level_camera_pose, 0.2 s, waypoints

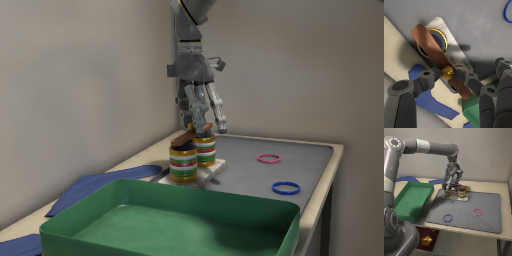R -5 274 1144, 1 100 -1, 47 -1 -88, 25, tips 0 -26 176, 30 98 176, 0 22 178, -30 94 176. Camera 433, -1 25 97, 100 2 0
R499569536501600499547499412025t500500500i500500500m500500500r500500500

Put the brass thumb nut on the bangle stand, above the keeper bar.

R499569536501600500564499423031t500496500m500504500
